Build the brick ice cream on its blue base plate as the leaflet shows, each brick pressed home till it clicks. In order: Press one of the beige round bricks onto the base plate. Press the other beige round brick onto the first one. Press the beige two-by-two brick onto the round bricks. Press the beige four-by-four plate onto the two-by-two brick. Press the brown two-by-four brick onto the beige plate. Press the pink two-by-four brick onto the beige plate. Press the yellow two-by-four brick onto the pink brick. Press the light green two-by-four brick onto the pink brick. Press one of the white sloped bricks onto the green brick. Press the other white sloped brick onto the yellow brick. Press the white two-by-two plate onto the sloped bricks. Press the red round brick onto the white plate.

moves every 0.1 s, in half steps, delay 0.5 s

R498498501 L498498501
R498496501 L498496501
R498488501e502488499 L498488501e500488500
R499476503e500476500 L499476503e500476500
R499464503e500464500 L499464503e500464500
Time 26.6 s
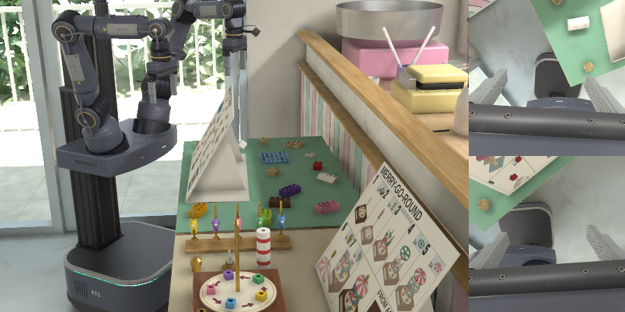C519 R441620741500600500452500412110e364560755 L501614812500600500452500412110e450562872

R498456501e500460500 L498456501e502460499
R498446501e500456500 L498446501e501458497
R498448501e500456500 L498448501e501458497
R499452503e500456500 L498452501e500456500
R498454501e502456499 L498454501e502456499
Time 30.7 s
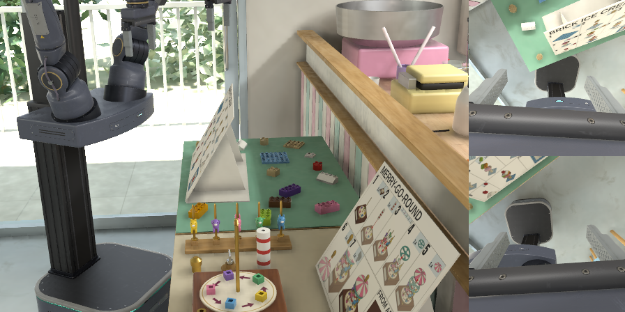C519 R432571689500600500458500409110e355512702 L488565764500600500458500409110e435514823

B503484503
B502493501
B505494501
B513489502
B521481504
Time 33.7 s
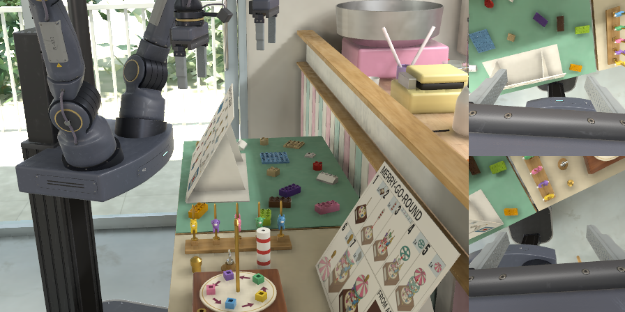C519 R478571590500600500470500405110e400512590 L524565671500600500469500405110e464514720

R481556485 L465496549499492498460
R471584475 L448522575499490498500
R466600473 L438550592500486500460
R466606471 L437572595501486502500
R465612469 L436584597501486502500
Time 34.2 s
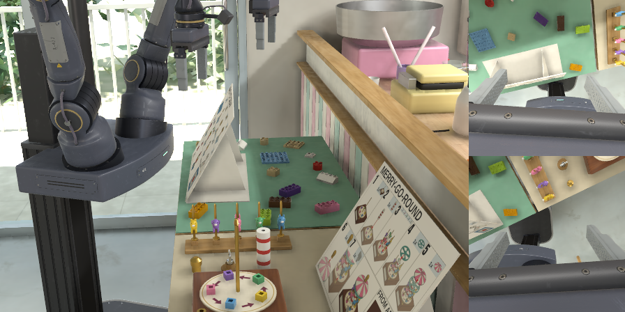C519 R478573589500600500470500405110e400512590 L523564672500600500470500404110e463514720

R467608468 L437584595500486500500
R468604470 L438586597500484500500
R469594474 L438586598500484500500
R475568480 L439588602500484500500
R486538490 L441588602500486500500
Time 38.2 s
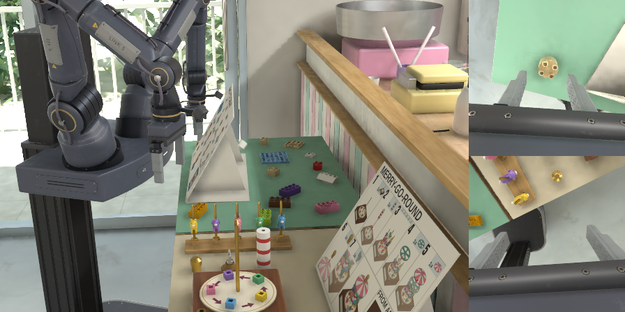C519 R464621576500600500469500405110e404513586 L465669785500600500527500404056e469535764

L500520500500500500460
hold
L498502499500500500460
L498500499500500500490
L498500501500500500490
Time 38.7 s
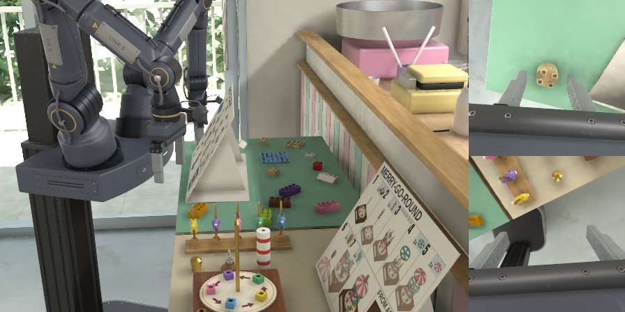C519 R464621576500600500470500405110e404513586 L466675785500600500528500404056e470539768

L498500501500500500490
hold
hold
hold
hold
L500486500
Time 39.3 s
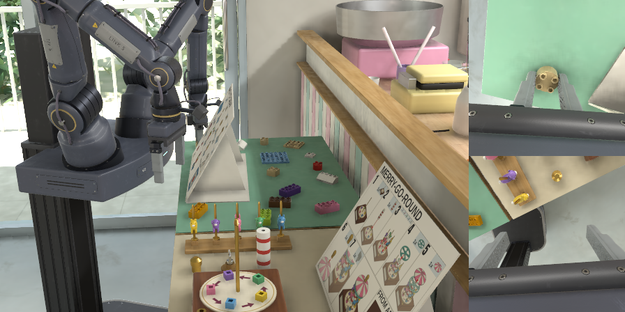C519 R464621576500600500470500405110e404513586 L466677785500600500528500404030e470542770

L507468504
L537448518
L567438534
L600452547
L621476553500498500500e567524459
L623494546e566542471
L622498536e558544476
L609498515e547538477
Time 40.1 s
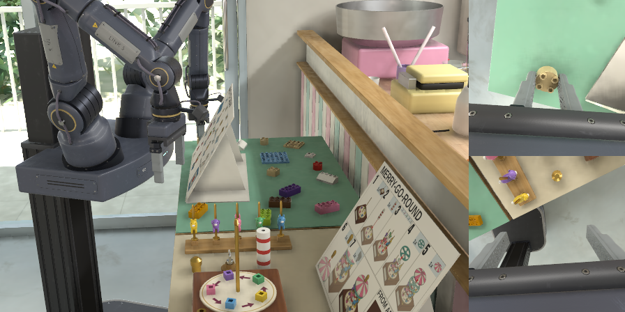C519 R463621576500600500469500405110e404513586 L471670788500600500528500404030e475536761

L604498497e542532473
L590500474501498498500e538522465
L578502453
L569506431
L558512411
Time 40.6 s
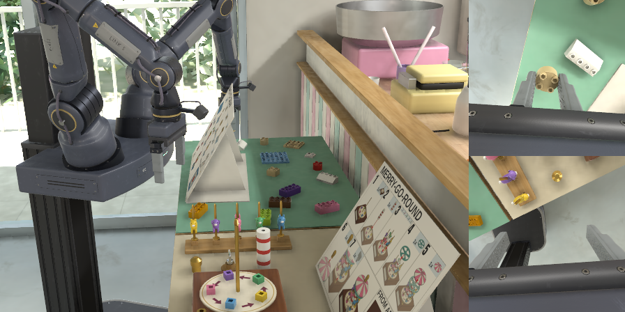C519 R464621576500600500470500405110e404513586 L498665798500600500529500404030e488543753

L548516391
L542516376500498500500
L535516368
L526514375e515498418
L517510405e510500436
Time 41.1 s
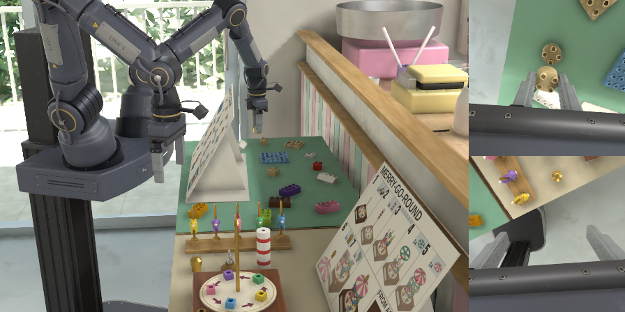C519 R464621576500600500470500405110e404513586 L522666790500600500529500404030e498549743

L507504448e504502465
L502502479e502502487
L500500494
hold
hold
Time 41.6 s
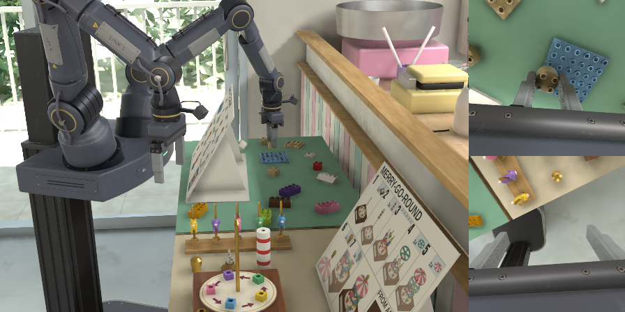C519 R464621576500600500470500405110e404513586 L534670756500600500530500405030e503548721

L494502502498498501500
L492506500498496501500
L494512500498496501500
L498514499
L498512501
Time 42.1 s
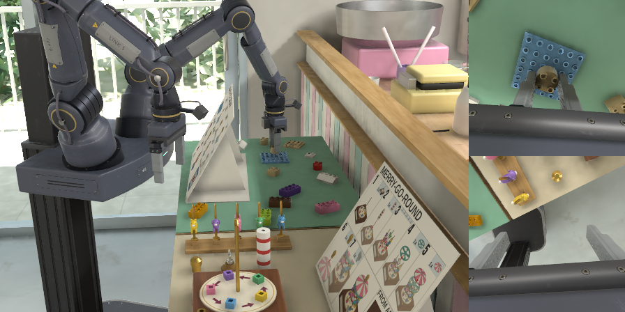C519 R464621576500600500470500405110e404513586 L535671751500600500530500405030e503548719

L498510501
L498510501
L496512499501500502500
L496512499
L496512499
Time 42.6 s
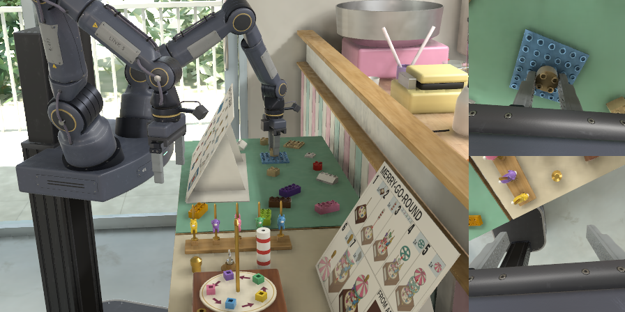C519 R464621576500600500469500405110e404513586 L534674751500600499532499405030e504550720

hold
hold
L498504499
L498500501499500498511
L498498501
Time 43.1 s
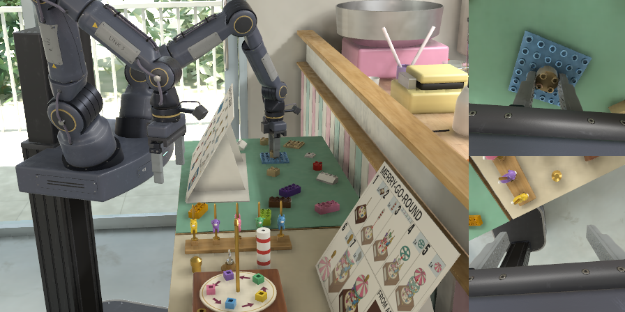C519 R464621575500600500470500405110e404513586 L534676751499600500532500405030e505551720

hold
hold
hold
hold
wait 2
L499486502
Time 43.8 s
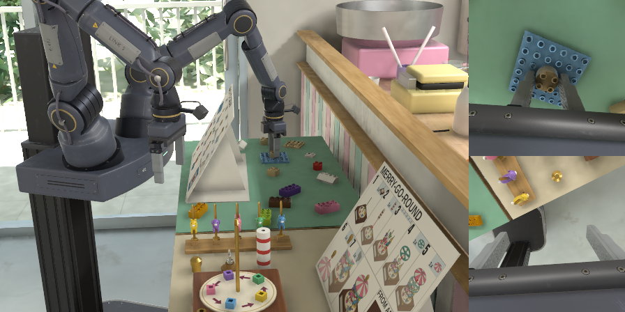C519 R464621576500600500470500405110e404513586 L534676752500600499532499405041e505551721

L499468509502500499500
L492446536502502499500
L484434572500506500515
L477454608500510500500
L475486629500512500500e492512576
L475514635500512500500e501538584
L477528622500510500500e502548581
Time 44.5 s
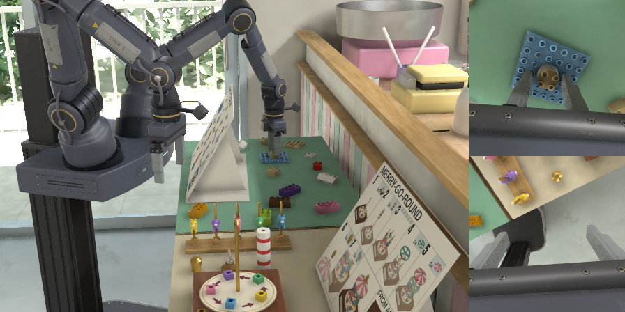C519 R464621576500600500470500405110e404513586 L534673752500600500532500405041e504549721

L481526587500508500500e502540560
L488516550
L495506518
hold
L498498501
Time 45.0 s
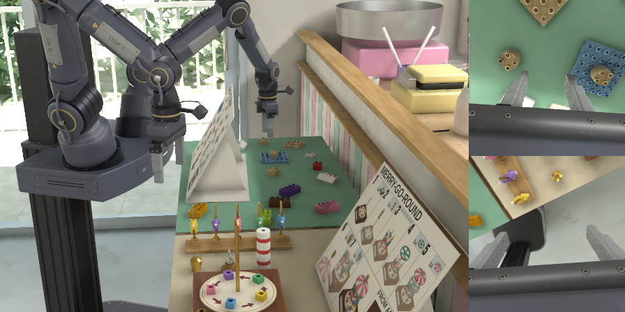C519 R464621576500600500469500405110e404513586 L529665780500600500524500403056e500548737

hold
L498500499
L498508499
L499520498
L499530498
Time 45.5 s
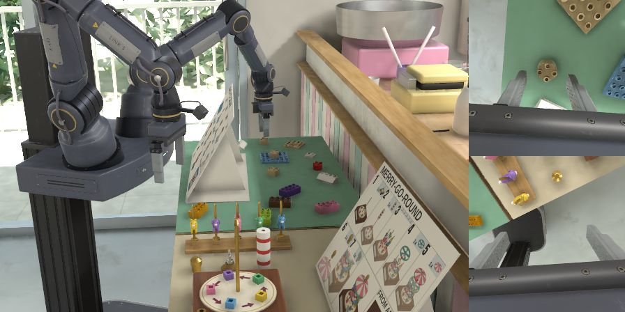C519 R464621576500600500470500405110e404513586 L526669793500600500521500402056e500554746

L499534498500500500460
L498526499500500500460
L498514501500500500460
L498506501499500498460
L498500499499500498463
L498500499
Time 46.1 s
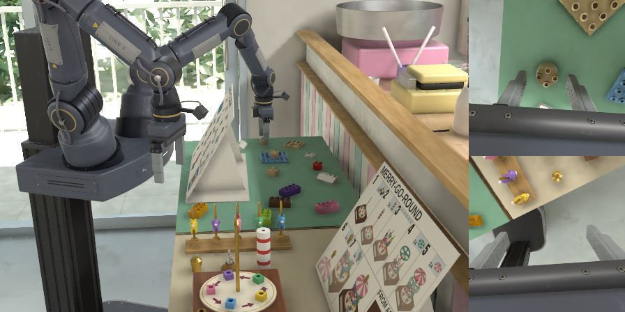C519 R464621576500600500470500405110e404513586 L527674792500600500521500402056e501556746

hold
hold
hold
hold
L499490496
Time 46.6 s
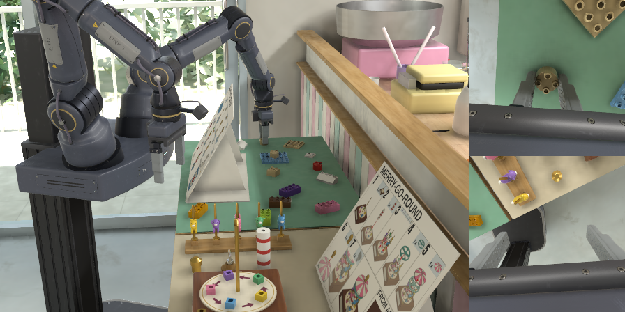C519 R464621576500600500470500405110e404513586 L526677793500600500521499402031e501559748

L501478489500498500500
L505452463500484500500
L512434429500468500500
L518440394500454500500
L521458370501444502500e505458388
L522482366501442502500e510480384
L521500372500444500500e509494395
L514512410500460500500
L506516452500478500500
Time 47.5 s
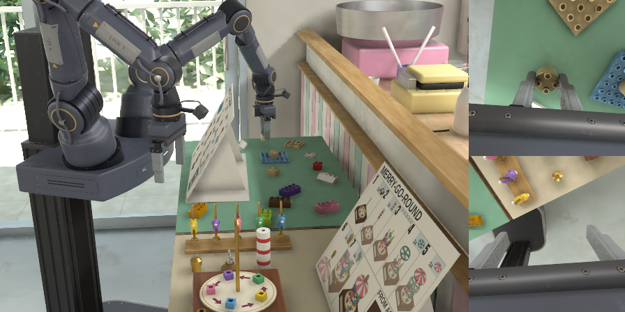C519 R464621576500600500469500405110e404513586 L528669785501600500532499405031e500551741

L502512480498490501500
L500504494
hold
L498498501499500498500
hold
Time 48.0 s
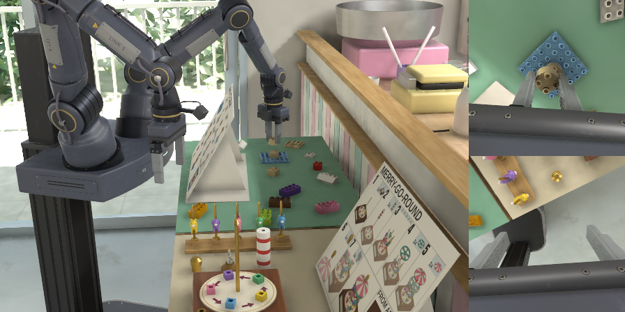C519 R464621575500600500470500405110e404513586 L534665754500600501571500430031e502546715

hold
L498504501
L498508501498502501500
L498510501
L498510501
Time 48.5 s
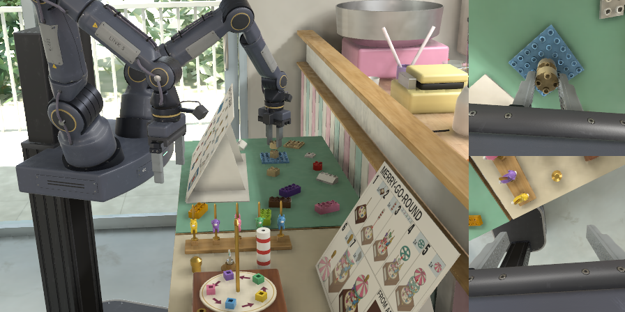C519 R464621576500600500469500405110e403513587 L534666751500600500574500433031e503547713

L498510501
L498512499
L498512499
L498512499
L496514499
